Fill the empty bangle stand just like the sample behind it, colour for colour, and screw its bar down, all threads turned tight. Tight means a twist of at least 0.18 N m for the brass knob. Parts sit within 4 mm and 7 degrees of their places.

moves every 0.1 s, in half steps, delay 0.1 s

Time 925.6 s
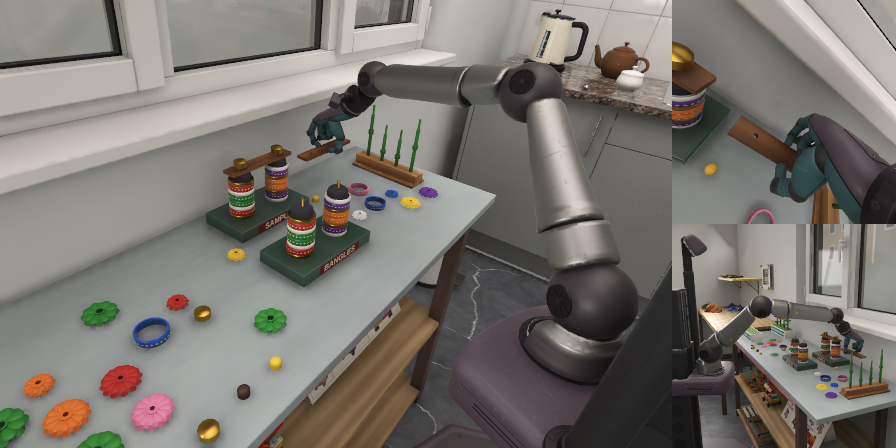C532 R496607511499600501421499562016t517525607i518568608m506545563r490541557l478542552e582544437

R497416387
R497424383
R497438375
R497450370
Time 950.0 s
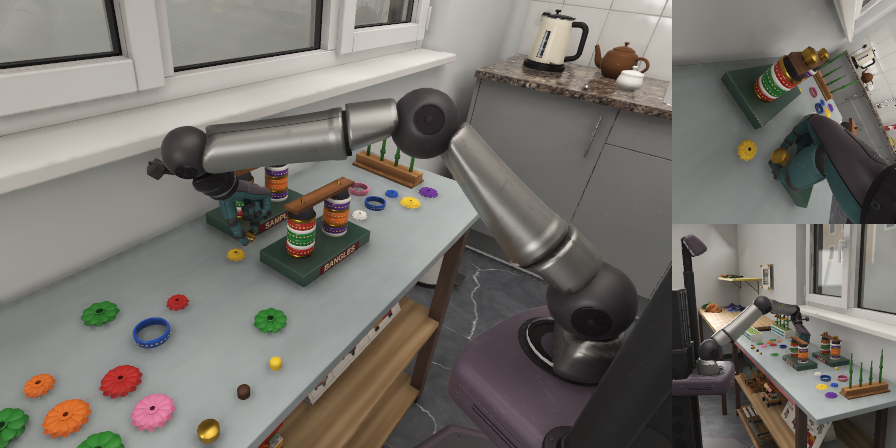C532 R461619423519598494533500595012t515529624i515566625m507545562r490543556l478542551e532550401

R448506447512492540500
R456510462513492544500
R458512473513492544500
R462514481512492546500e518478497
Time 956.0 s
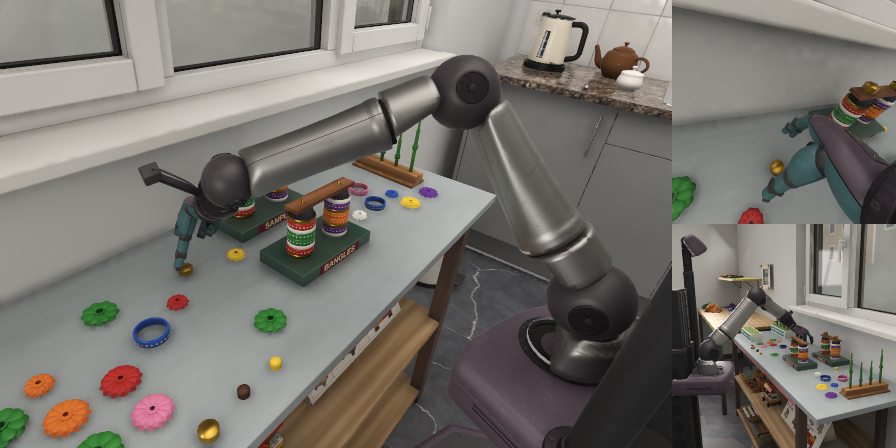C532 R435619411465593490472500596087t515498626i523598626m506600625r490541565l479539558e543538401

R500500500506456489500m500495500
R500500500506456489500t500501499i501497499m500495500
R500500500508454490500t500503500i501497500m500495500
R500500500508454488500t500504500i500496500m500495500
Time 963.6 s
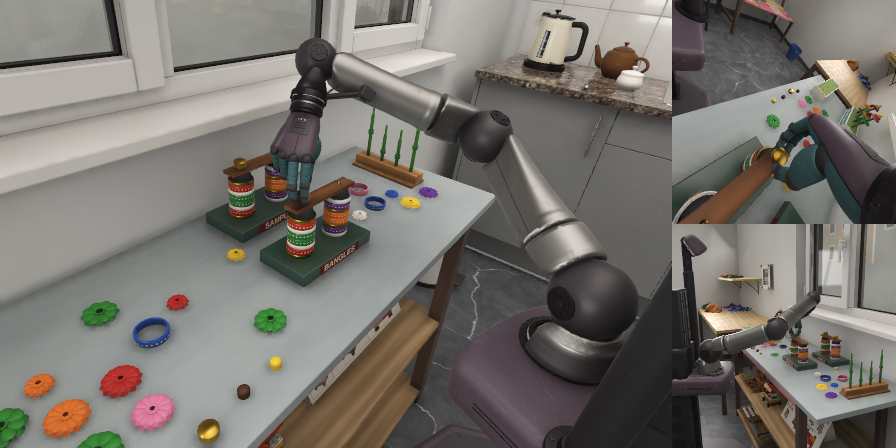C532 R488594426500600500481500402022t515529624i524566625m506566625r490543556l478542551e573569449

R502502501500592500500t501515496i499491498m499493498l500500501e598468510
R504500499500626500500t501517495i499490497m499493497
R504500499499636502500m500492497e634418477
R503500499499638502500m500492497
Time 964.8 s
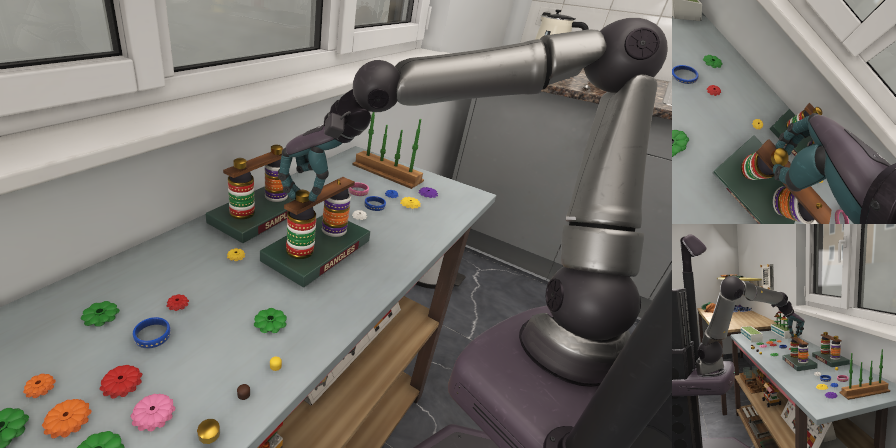C532 R488595426501600500411501545019t513529624i524563625m506563624r490543556l478542551e600523414

R500494500503632503500t506519494i499493498
R500494500504632501500
R498494499504632501500e393524517
R498496499502632501500
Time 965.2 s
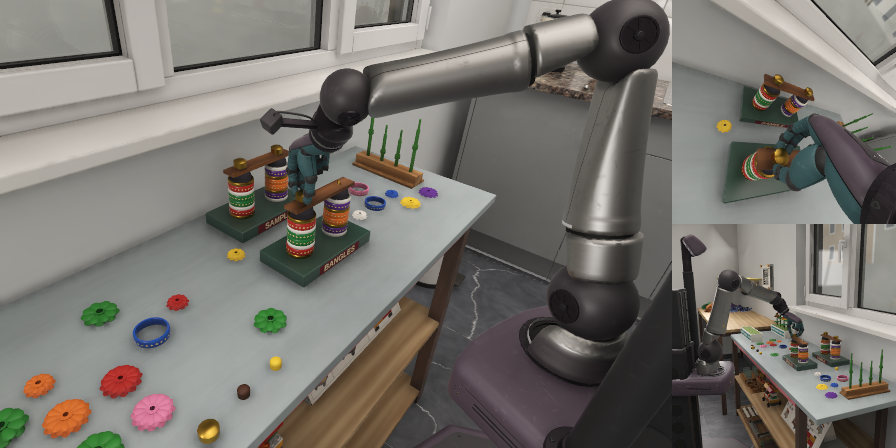C532 R488595426500600499468501595019t514529624i524563625m506563624r490543556l478542551e587517397

R497496501503632499500
R498496499501632498500
R500496500501628498500e385560523
R500496500501600498500
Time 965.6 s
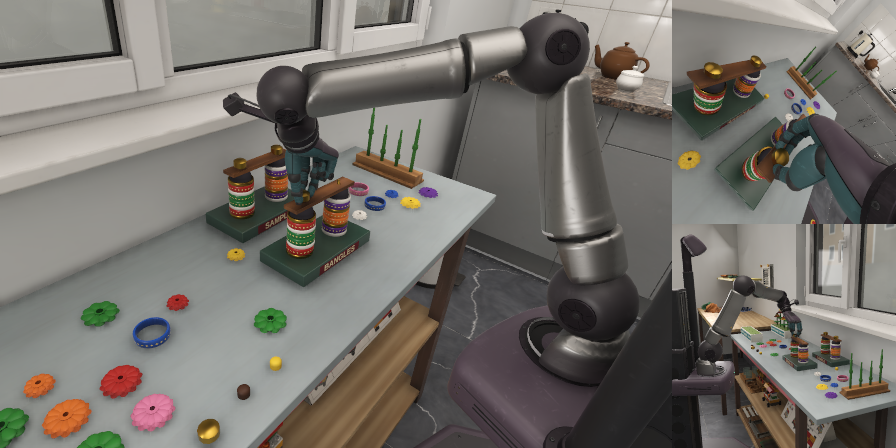C532 R488595426499600500544501590019t513529624i524563625m506564624r490543556l478542551e568523402

R500496500501566498500t507518495m500494498e442530497
R500496500501534498500
hold
hold
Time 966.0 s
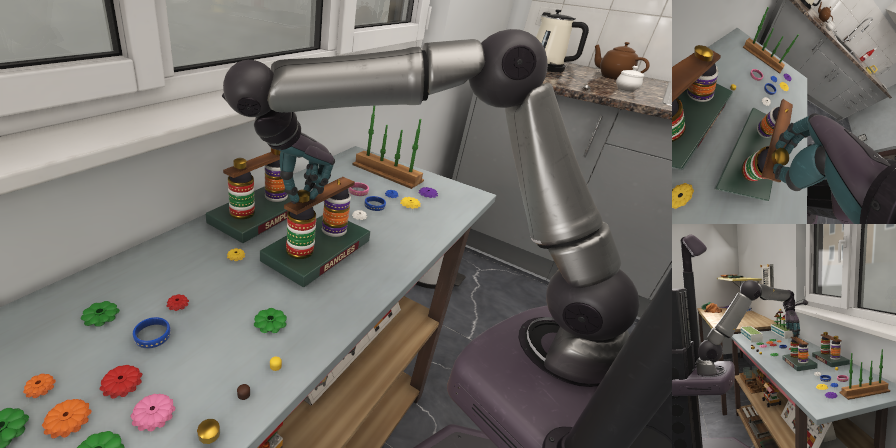C532 R488595426499600501574500567019t513530624i524564625m506564625r490543556l478542551e557529402

Rt508518495i498491497
hold
hold
Rt504510498i499495499m500496499
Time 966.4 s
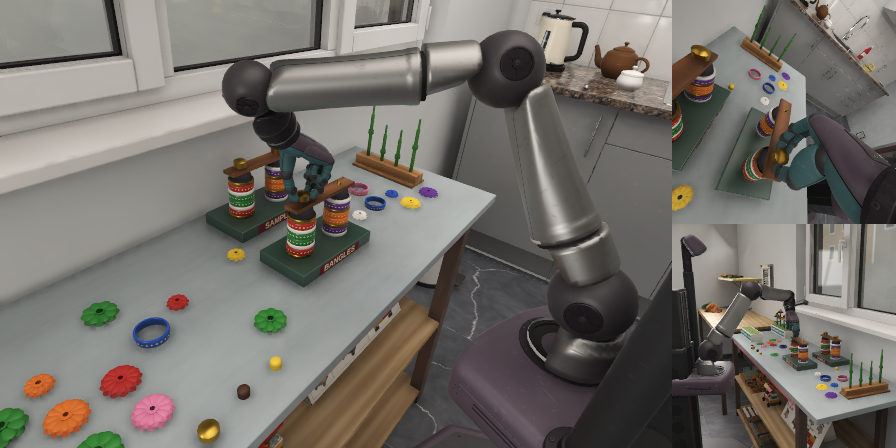C532 R488595426500600501575500566019t514530624i523564625m506564625r490543556l478542551e556529402

Rt500501500i500499500m500499500
Rt500498500i501502500m500502500
Rt500496500i501504500m500504500
R502498501498500499500t501494500i500507500m500507500r500499502l500499501
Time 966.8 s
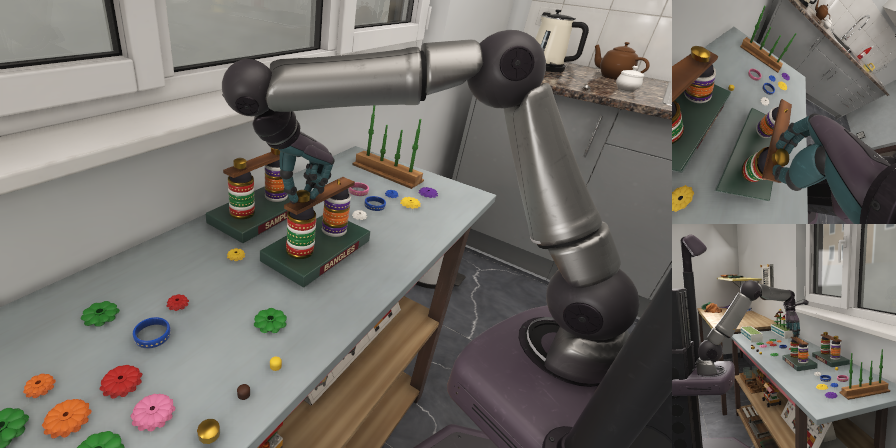C532 R488595426499600501575500566024t513527625i524565625m506566625r490543556l478542551e556529402

R503498497t502494500m500507500r500498503l501498503
Rt502496500m500504500r500498507l500498505
Rr500500504l500500504
R503498499500480500500r500499503l500499503
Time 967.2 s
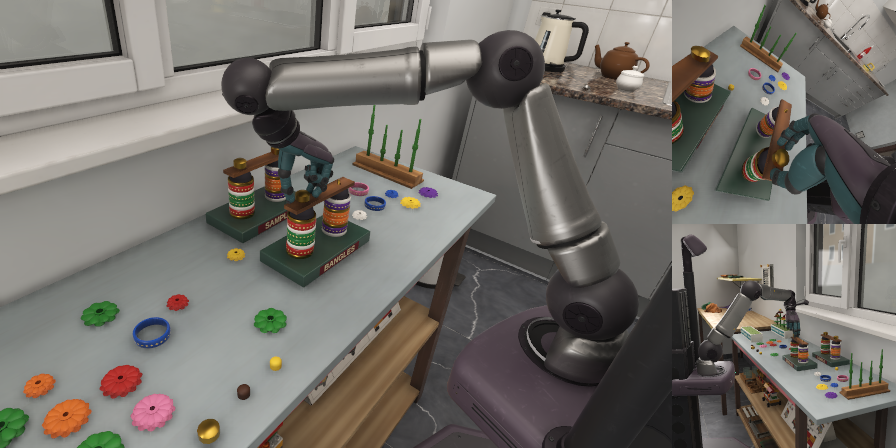C532 R488594426500600500575500566036t515521624i524572625m506573625r490541561l478540555e556529402

R502500501500442500500r500500502l500500502
R503498499500404500500
R504498499500382500500r500500502l501500502
R503496499500374500500r500500502e608448475
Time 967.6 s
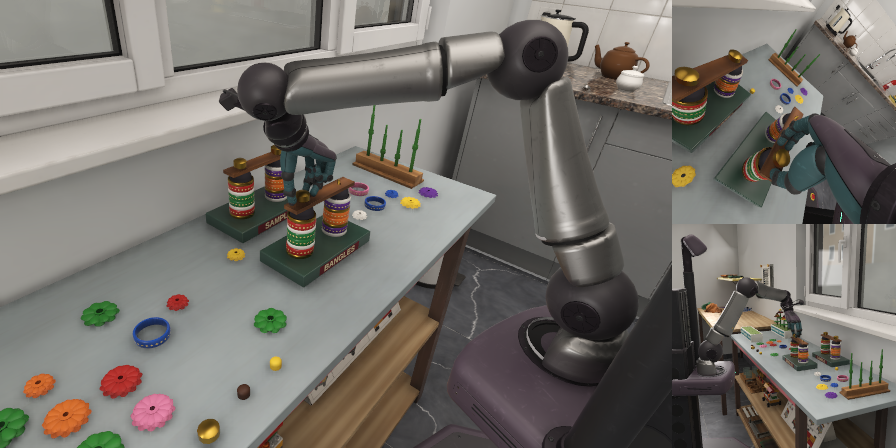C532 R487595426500600500547500588036t515521624i524572625m506573625r490541563l478540558e562526401

R503498499502372501500
R503498499502372501500r500499501l500500501
R505498497502372501500r500499501e602470466
R504498499500374500500
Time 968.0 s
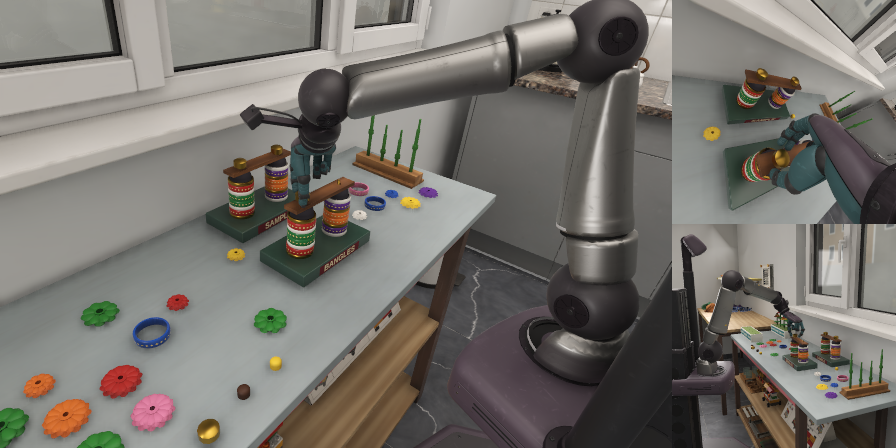C532 R487595426500600500473500596036t515521624i524572625m506573625r490541565l479539559e580517395

R503498499500378500500
R502498501499380502500e566514554
R500496500499380504500
R501494503499376504500e565582678
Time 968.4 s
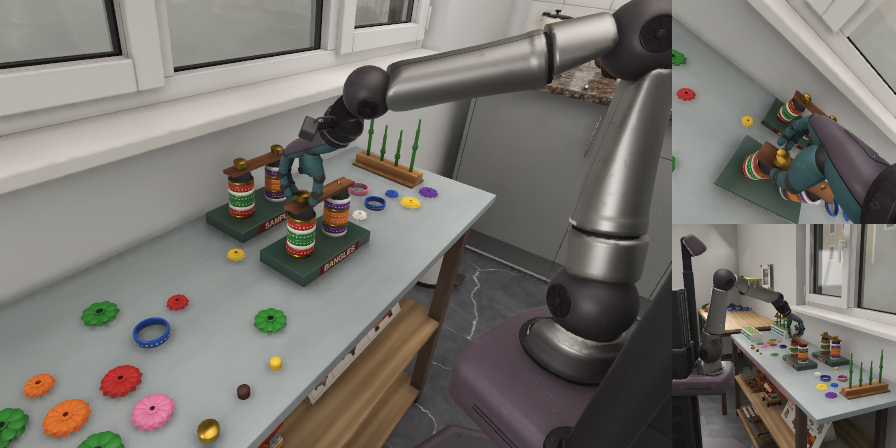C532 R488595425502600500415502553036t515521624i524572625m506573625r490540566l478539559e593516396

R501490504499374504500
R503492505499372504500
R503494503497372503500
R504498501497372501500
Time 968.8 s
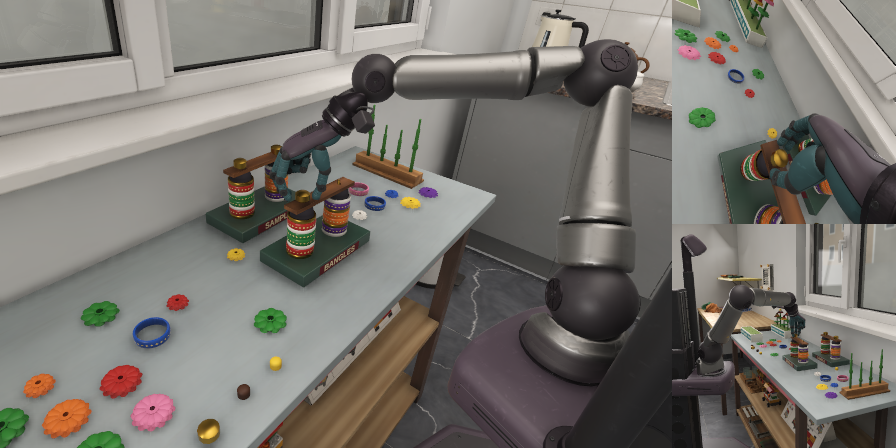C532 R488594426501600502402501482036t515521624i524572625m506573625r490540566l478539559e602532426

R502498501498372499500e415636598
R502500501498372499500
R501500498498372499500
R503500499501380498500t500501500i500501500
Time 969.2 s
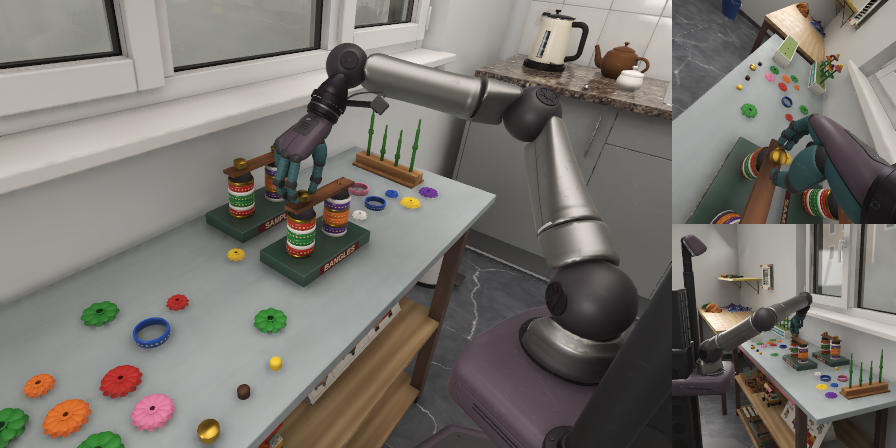C532 R488594426500600501441500419036t515521624i524572625m506573625r490540566l478539559e590556446

R501500498501400498500t500507499i500498500m500497499r500500499l500500499e387546492
R503500499501426498500t500507500i500494500m500493500r500500501l501500500
Rt500502500i500500501m500499500r500500501
R503498499501488498500t501506499i500497500m500497500r500500499l500500499
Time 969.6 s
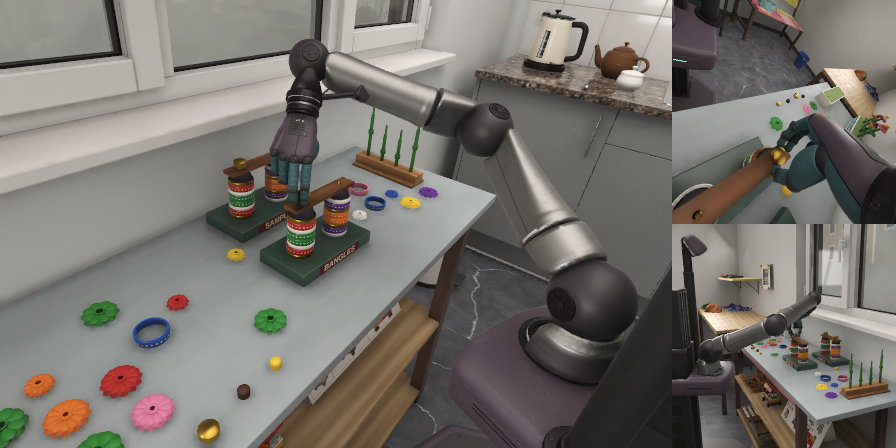C532 R487595426499600500494500400027t515527624i524569625m506568625r490540566l479539559e572565447

R503498499500512500500t500504500i500495500m500495500r499500500l500500501
R503498499500534500500t500503500m500496500r499500500
R503498499500570500500t500497500i500495500m500496500r500500501l500500501
R503498499500600500500t501504499i500498499m500499499e607460508
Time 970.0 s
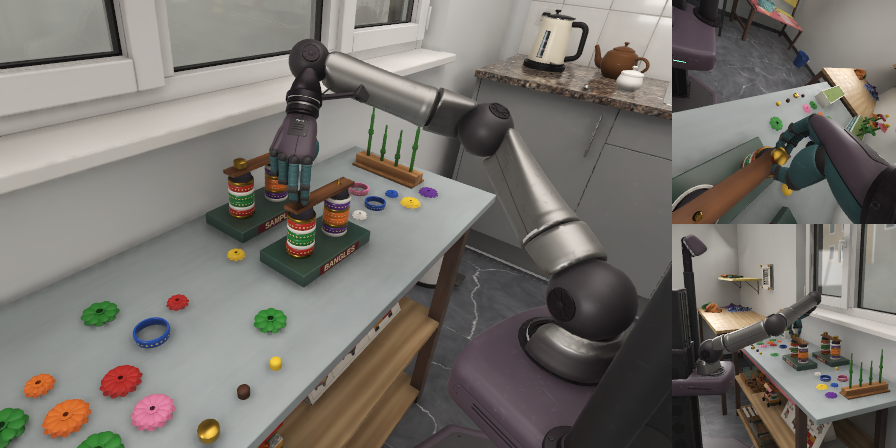C532 R487595426500600500485500401023t515527624i524566626m506565625r489540566l479539560e572565447

R504496499499618502500t502513497i499496499m500496499r500500497l500500497
R504496499499626502500t502520494i499494497m500494497r500500497l501500497
R503496499499626502500i499493498r500500497e611398444
R501496498499626502500t503518495i499491498m500492497r500500497l501501497
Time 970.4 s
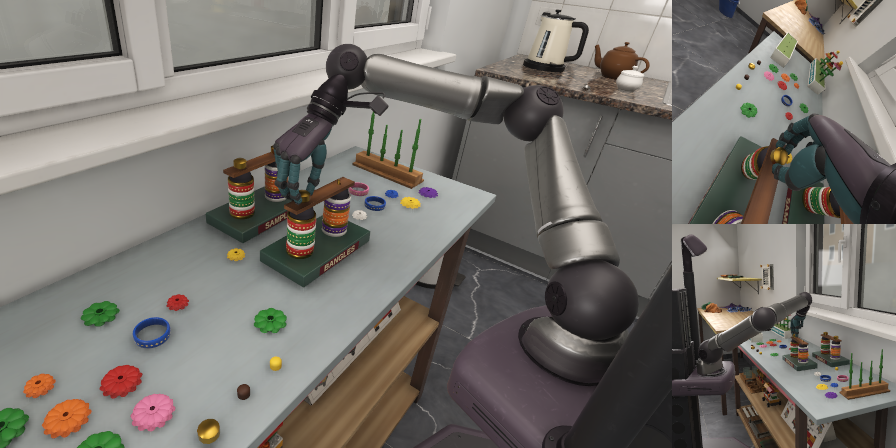C532 R488595426501600501426501433020t514529624i524565625m506564625r490540564l479539557e591555446

R499496496499626502500i498491498
R499496496501628503500r500500497
R499498496501628503500t504519494r500500497l500500498e490354303
R501498498501614503500
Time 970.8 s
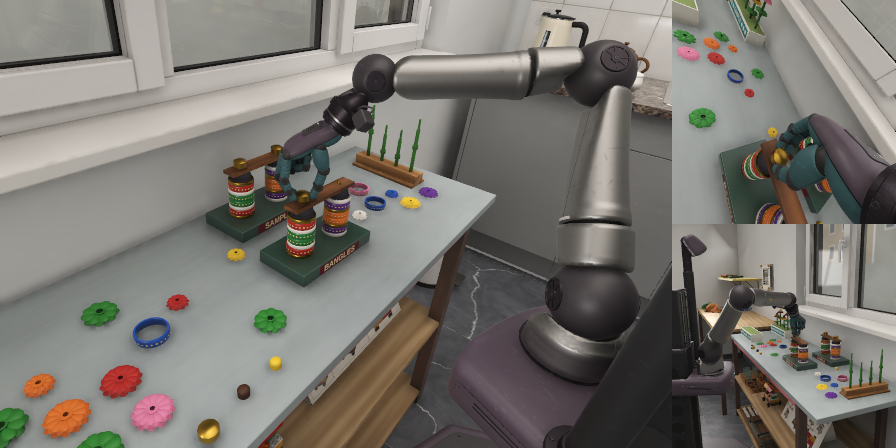C532 R488595426501600500400501502020t514529624i524564625m506563624r490540561l479540555e602532426

R501496498501576504500r500501497l500500498
hold
R498496499501512503500l500501498
hold
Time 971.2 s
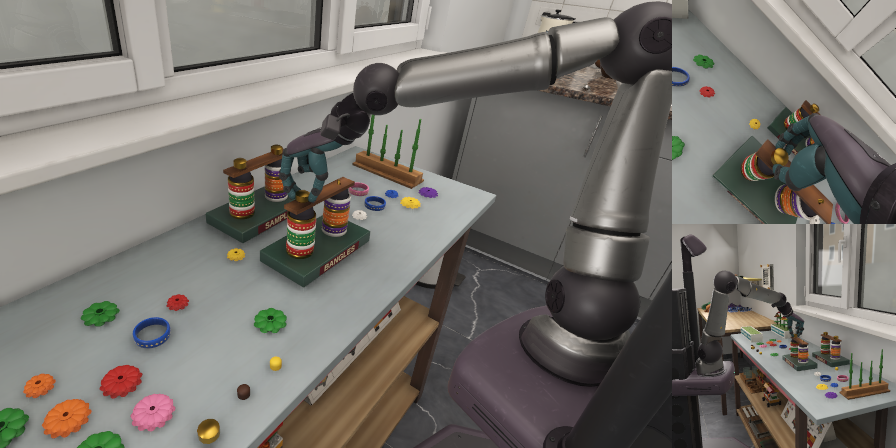C532 R488595426500600500410500543019t514529624i524564625m506563624r490541558l479540553e598518402

Rt505519495r500501499
hold
R499498497501528498500
R499498497501566498500t505520494i499493498r500501499l500501499
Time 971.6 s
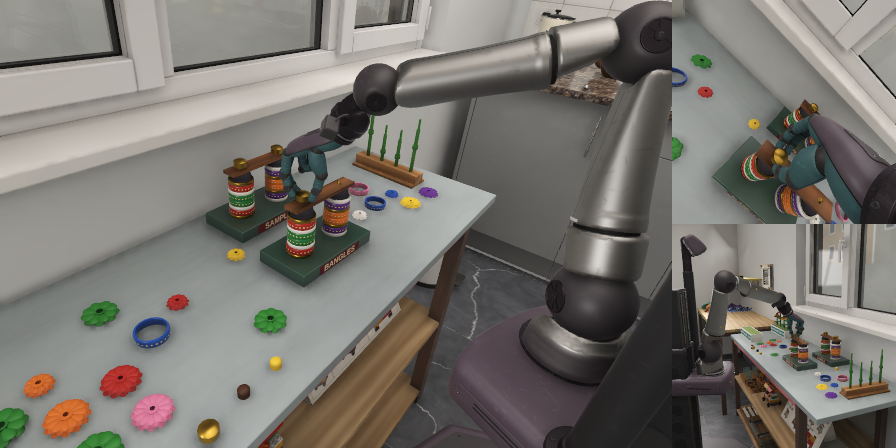C532 R488595426500600500410500544019t514528624i524564625m506563624r490541557l478541551e598517401

R499496497500600500500e443484437
R499496497502618501500
R498496499502626501500
R498496499504628501500
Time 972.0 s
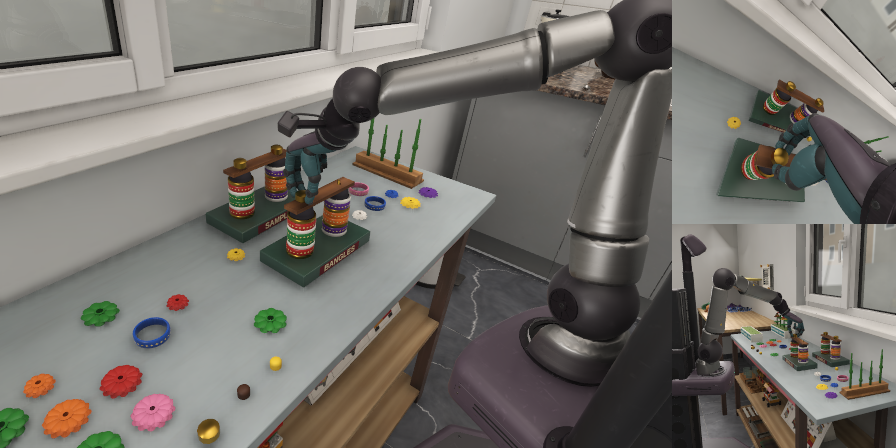C532 R488595426500600499449501586019t514529624i524564625m506563624r490542556l478542550e590515392

R498496499504628501500e392536538
R498496499504628499500
R498496499503628499500
R498496499501626498500t506519494m500494498r499501500
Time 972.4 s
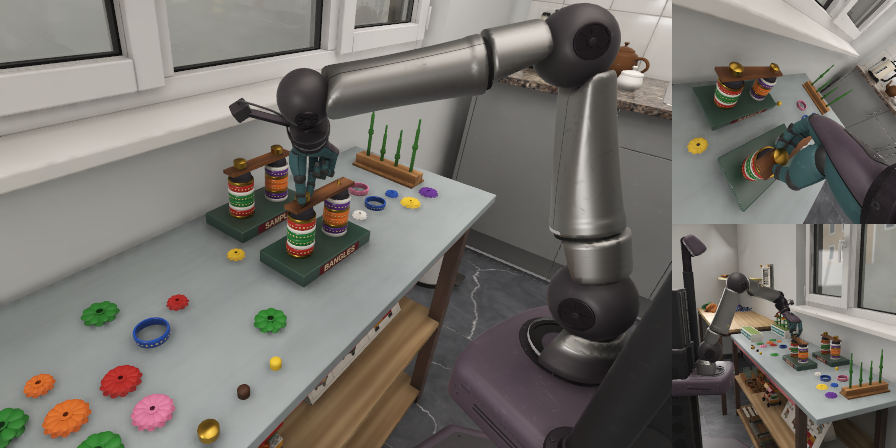C532 R488595426499600500522500598019t514529624i524564625m506563625r490542556l478542550e573520397

R498496499501606498500t503509498i499497499m500497499
R497496501501576498500t500499500i500500499m500499500r500499500e435540516
R499496502501542498500t500497500i500502500m500502500r501499500
R500496500500520500500t501495500i500504500m500503499
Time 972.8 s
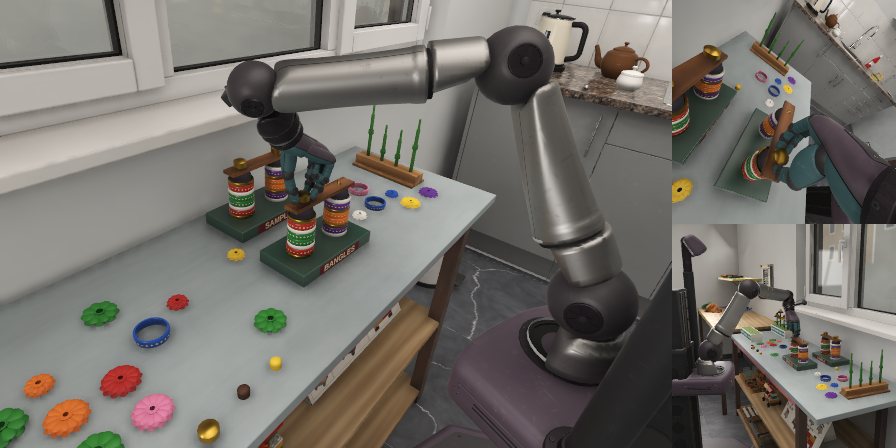C532 R488595426500600500572500570022t512527624i524565625m506565625r490542556l478542550e558528401

Rt502493500i500508501m500507500r500499502l501498502
Ri500506500m500507500r500499504l500499503
Rt501497500r499499508l501498506
Rt501500500m500502500l500499504
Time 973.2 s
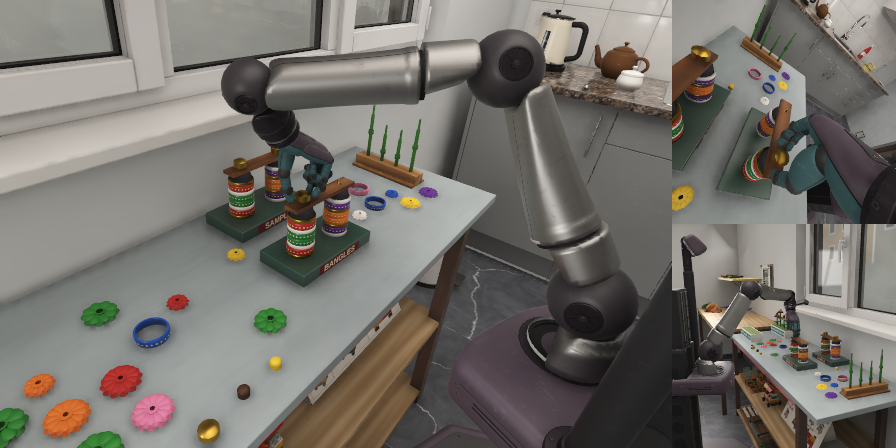C532 R487594426500600500575500566036t514521624i524572625m506572625r491541559l478541553e556529401

R503498499500490500500l501498503
R502498501500454500500m500499500r500500502l501499503
R504498501500414500500r500500502
R504498499502386501500l500500502e592450482
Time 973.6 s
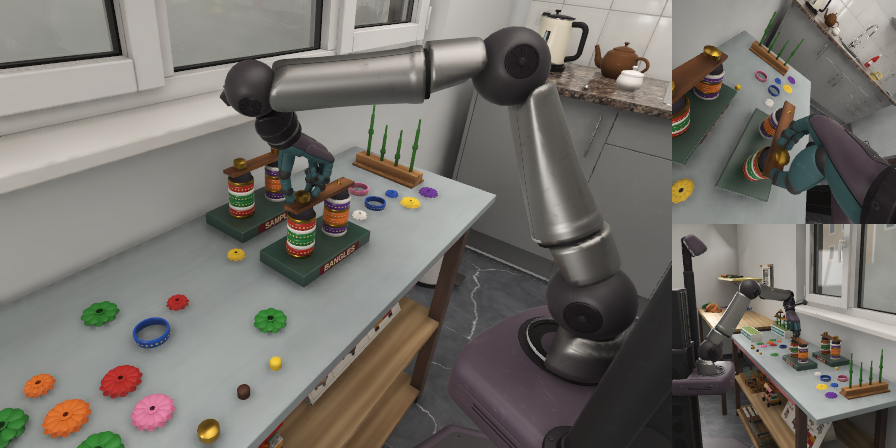C532 R487595426500600500565500576036t515521624i524572625m506573625r490540565l479539558e557528401

R504498499502376501500
R503498499502372501500l500500501
R503498499500372500500
R503496497500372500500
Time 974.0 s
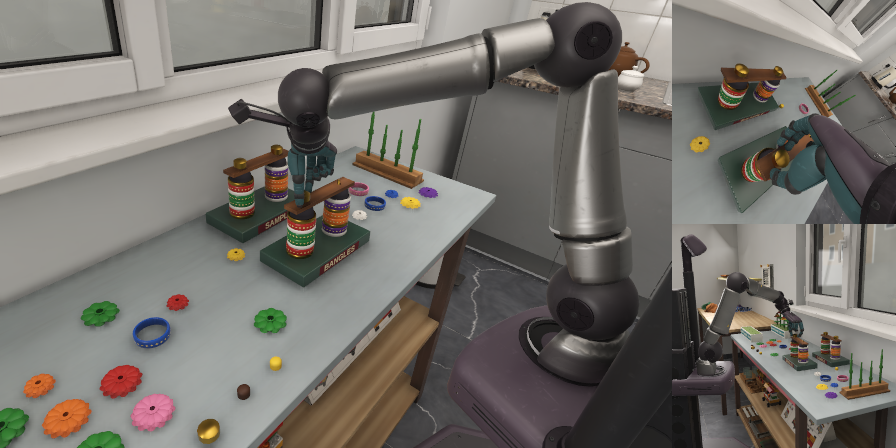C532 R487595426500600500498500600036t515521624i524572625m506572625r490540566l479539559e574519397

R503498499500374500500e591478473
R503498499501378503500
R502498501501384503500e567504533
R502496501499384502500
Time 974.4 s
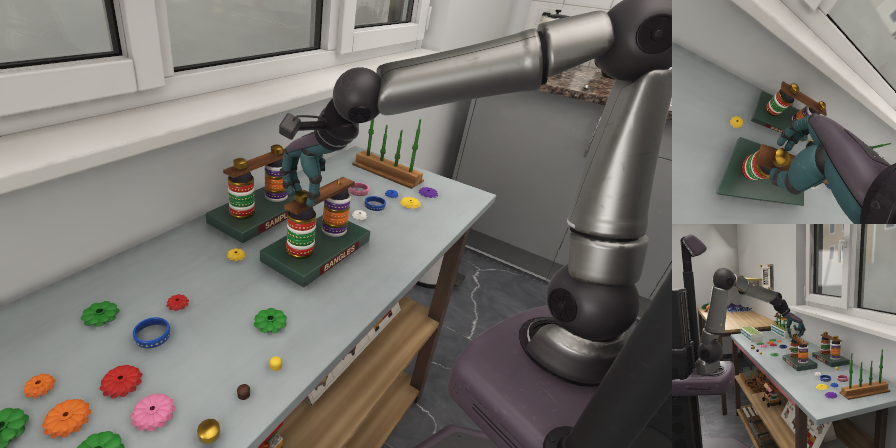C532 R488595426501600500430501572036t515521624i524572625m506572625r490540566l479539559e590515392

R501496503499380502500e564562656
R501492504499374504500
R501490504499372504500
R503492505497372503500
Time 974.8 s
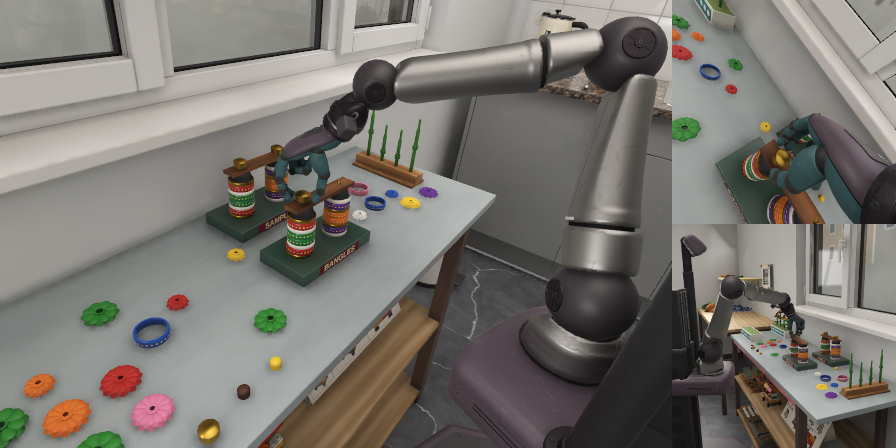C532 R488595426501600501400501508036t515521624i524572625m506572625r490540566l479539559e600523413

R503496503497372501500
R502498501497372501500
R503500499498372499500e399624580
R501500498498372499500
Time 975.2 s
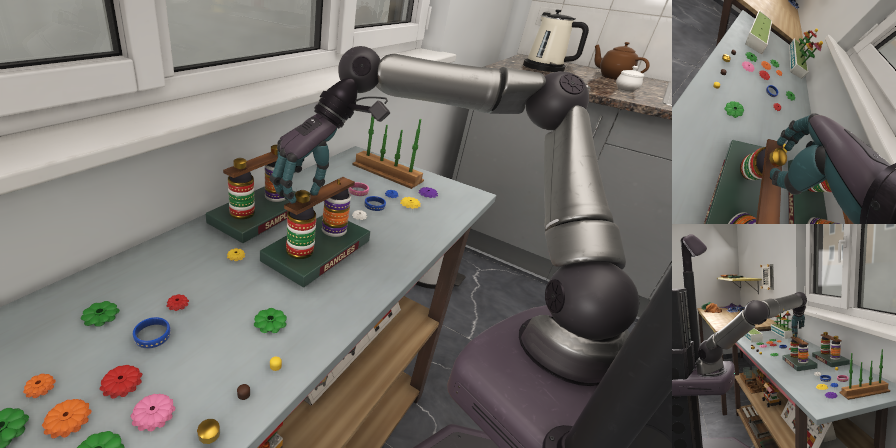C532 R488594426500600501422500437036t515521624i524572625m506572625r490540566l479539559e597548441

R503502499499374497500t500504500i500497500m500497500
R501500498501390498500i500499500m500499500
R503500499501414498500t500502500i500499500m500498500
R503498499501448498500t500504500i500496500m500495500
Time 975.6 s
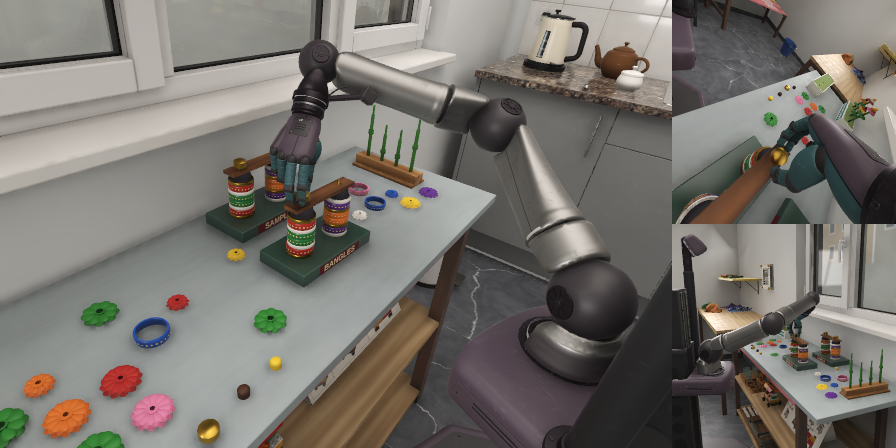C532 R487595426499600501482500402031t515524624i524570625m506570625r490540566l479539559e577562447

R503498499501478498500t500504500
R503498499500504500500t500504500i500496500m500495500e501506503
R503498499500524500500t500504500i500496500m500495500
R502498501500556500500t500499500i500496500
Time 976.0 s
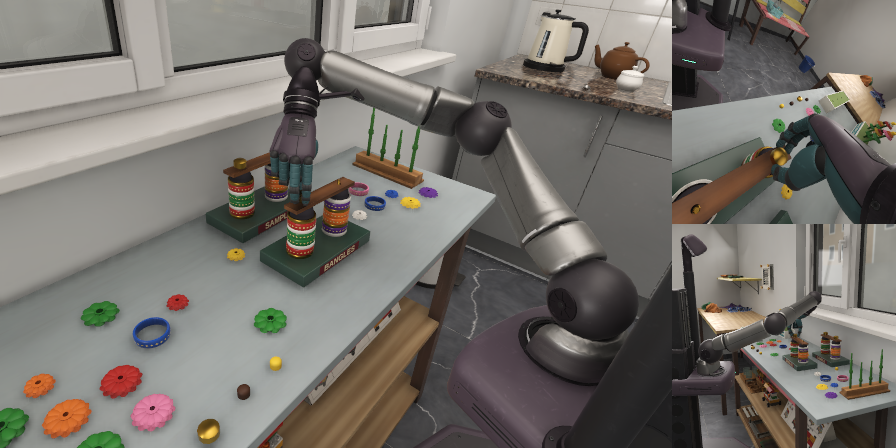C532 R488595426500600500494500400024t515527625i524567625m506565625r490540566l479539559e570564446

R503498499500588500500t500503499i500499500m500499500
R504498499499612502500t502511497i499497499m500497498r500500498l500501498e620446500
R504496499499624502500t503518495i498494498m500495497r500500497l501500497
R503496499499628502500t503519495i498492498m500493497l501500497
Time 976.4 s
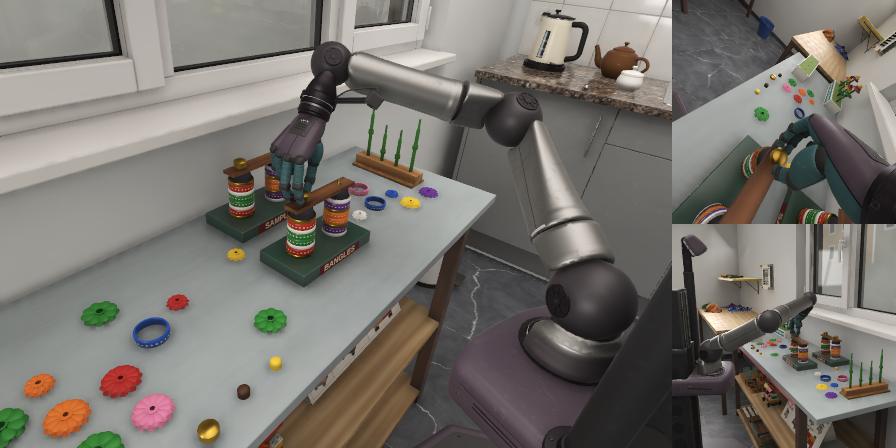C532 R488595426500600501446501416021t514528624i524565625m506563625r490541565l479539558e583559447

R503496497499628502500t503519495i499491498m500492497r500500497l501501497e597386423
R501496496499628504500i499491497r500500497l501501498
R501496496499626504500t504518494l500500498
R499498496501626503500r500500497l500500498
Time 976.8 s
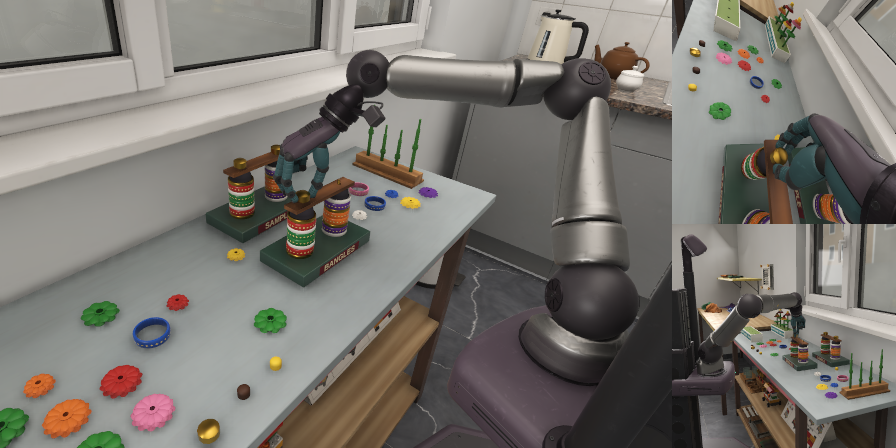C532 R488595426501600500403501476019t513529624i524564625m506563625r490540561l479540555e600541435

R499500496501626503500
R499498496501624503500t505519494r500501497l500501498e444402300
R501496498501622503500
R499494497501620503500
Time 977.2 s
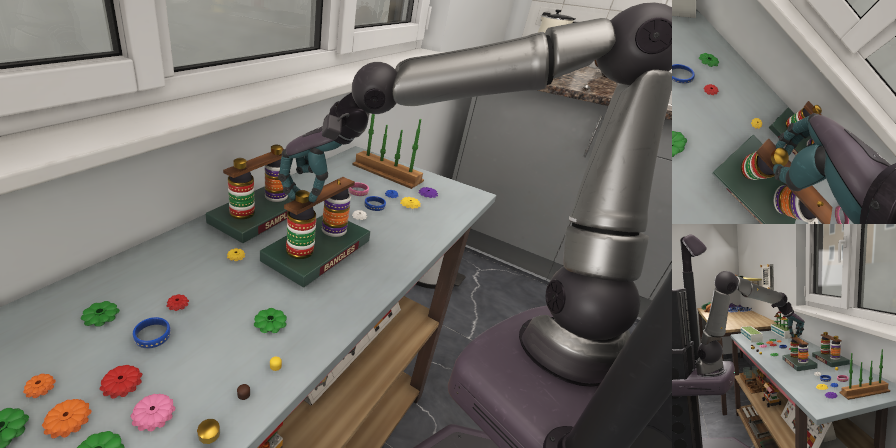C532 R488595426501600500412501547019t513529624i524564624m506562624r490541558l479540553e597518403

R499494497503620503500t507519495i499494499r500501498l500501499e436496464
R498494499503622503500
R498494499503624503500
R496494499504626501500
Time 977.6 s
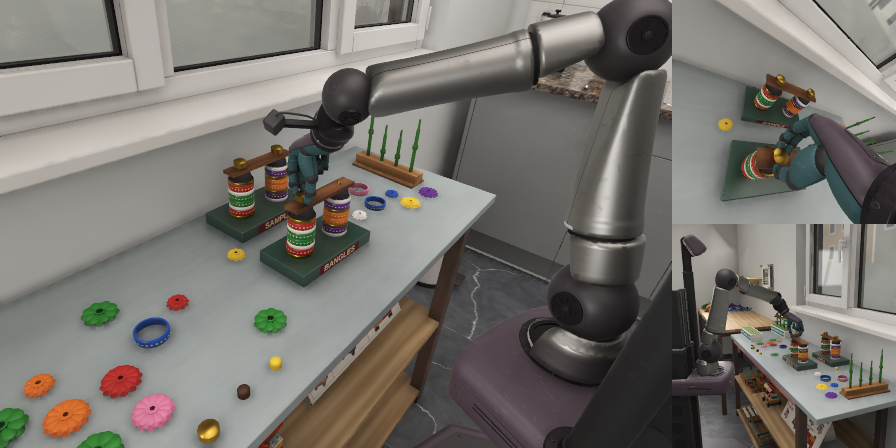C532 R488595426500600499464501593019t514529624i524564625m506563625r490542556l478541551e587516392

R496496499504628501500
R496496501503628499500e381550534
R497496501503628499500
R497496501503610499500t503510498i499496499m500496499r500501500
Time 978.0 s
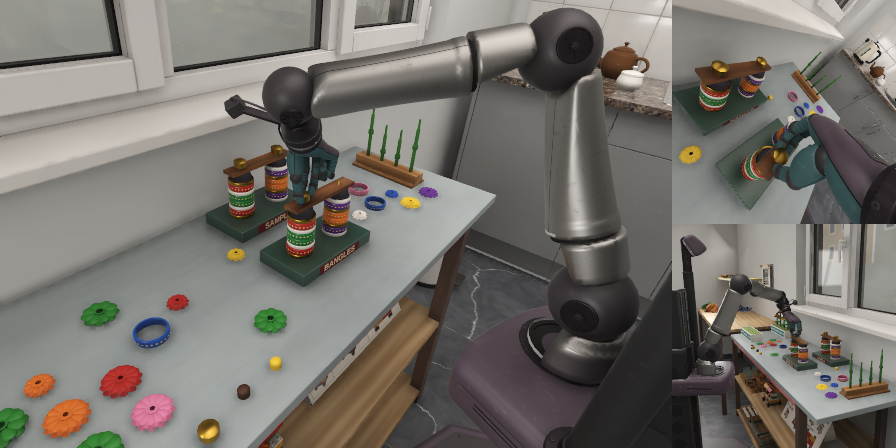C532 R488595426500600499537501593019t514529624i524564625m506563625r490542556l478541551e569521398

R499496502503580499500t500499500i500499500m500499500r500500499
R499496502502546501500t500497500i500502500m500502500r500499500
R499496502500522500500t502496500i500504500m500503499r500499500
Rt502493500i500508500m500507499r500499502l500499501
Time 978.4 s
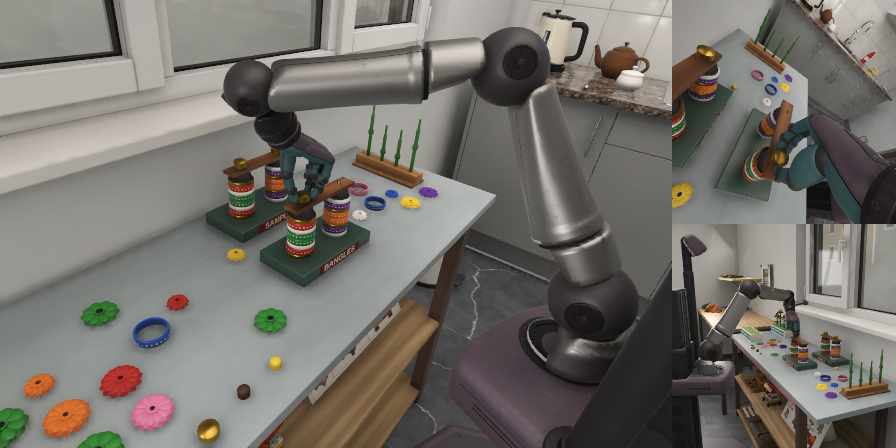C532 R488595426500600501574500567024t513527624i524566626m506566626r490542556l478541551e556528400

Rt502494500i500506500m500508499r500499504l500499504
Rt501496500m500506500l500499503
Rt501499500m500502501r500499506l501499506
R503498499500494500500l501499504
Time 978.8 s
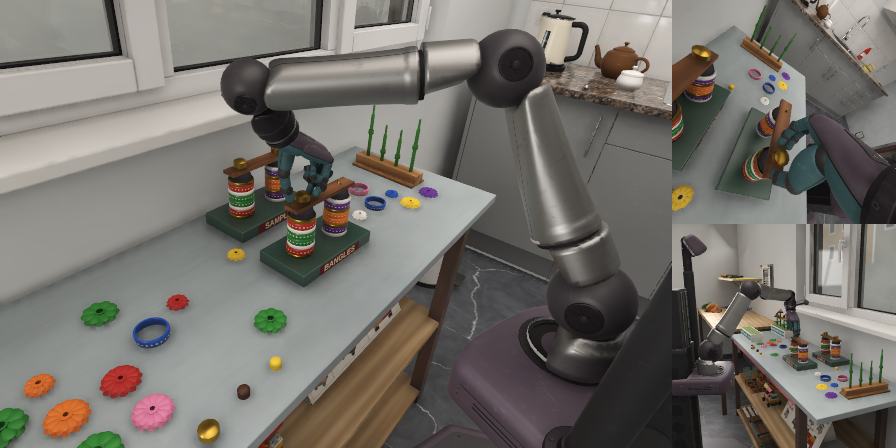C532 R487595426500600500575500566037t515521624i524572626m506573625r490540560l478540555e555529401

R503498499500458500500m500499500r500500504l501499504e532482498
R503498499500418500500r500500502l500500502
R504498499502388501500r500500502
R504498499502376501500e607448477
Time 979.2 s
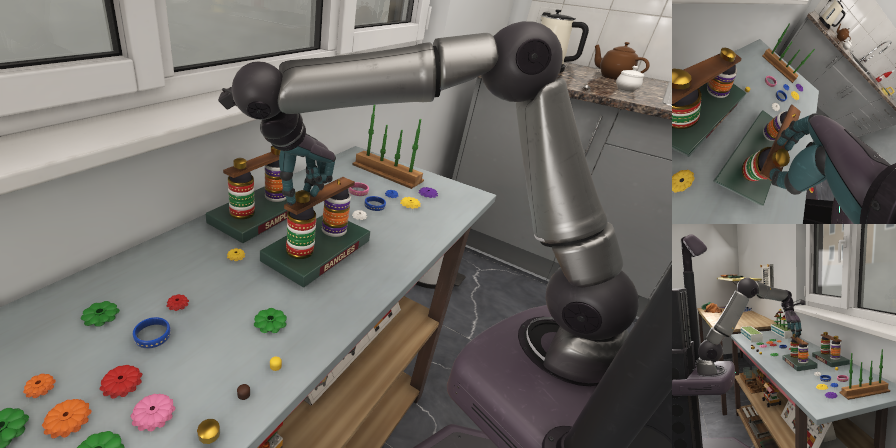C532 R487595426500600500553500585036t515521624i524572625m506573625r490540565l479539559e560526400

R504498499500372500500
R503498499500372500500
R503496499500372500500
R503498499501374503500
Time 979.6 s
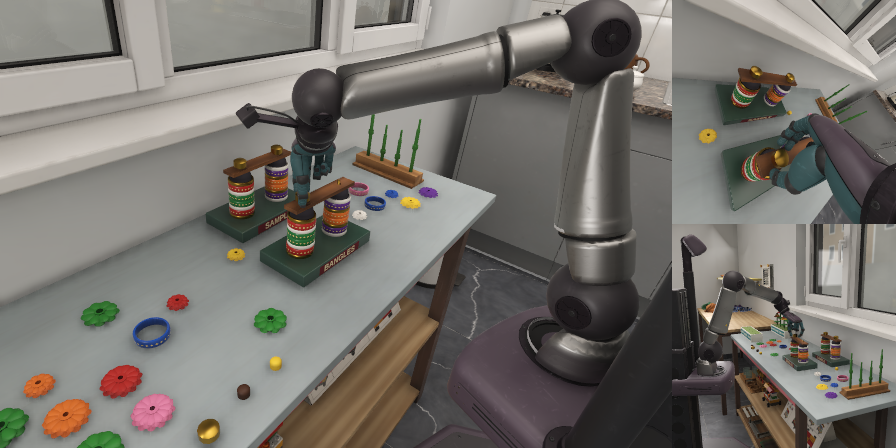C532 R488595426501600500480500598036t515521624i524572625m506573625r490540566l479539559e578518395

R503498499499378502500e578488488
R502498501499384502500
R501496503499386502500e561522582
R501496503499384504500
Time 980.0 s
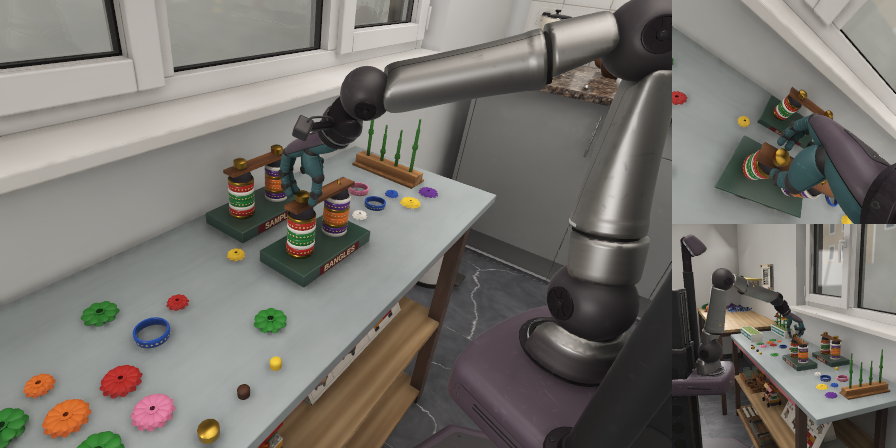C532 R488595426502600500420501561036t515521624i524572625m506573625r490540566l479539559e592515392

R501492503499380504500
R501490503499376504500
R503492503499374504500
R503496503497372501500e473658670
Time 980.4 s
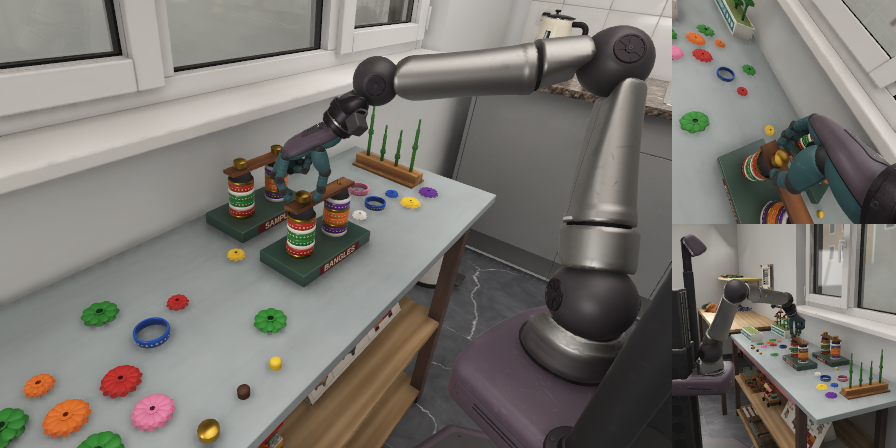C532 R488595426501600502400501493036t515521624i524572625m506573625r490540566l479539559e601526419

R501498503497372501500
R502500501498372499500
R502500501498372499500
R503502499499372497500t500501500i500498500m500499500e367586527
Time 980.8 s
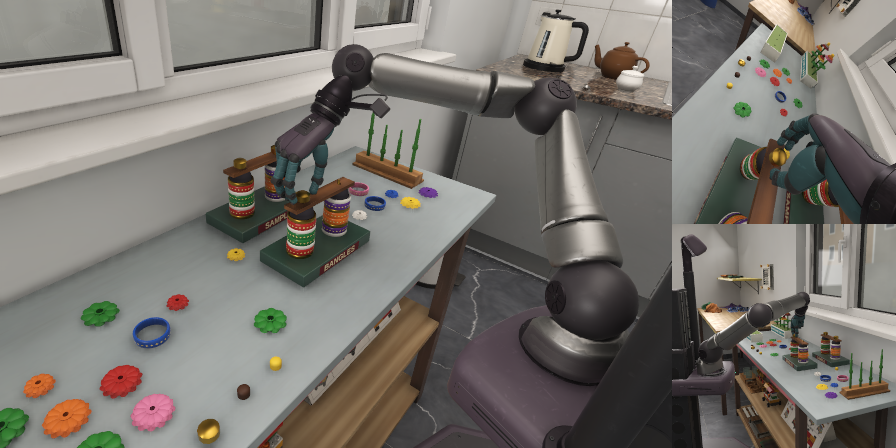C532 R488594426499600501432501427036t515521624i524572625m506573625r490540566l479539559e594551443

R501500498499386497500t500503500
R501500498499408497500t501509498i500496499m500496499r500501499l500500499
R503500499501440498500t500510500i500495500m500490500r500501500l501500500
R503498499501472498500t500504500i500495500m500494500
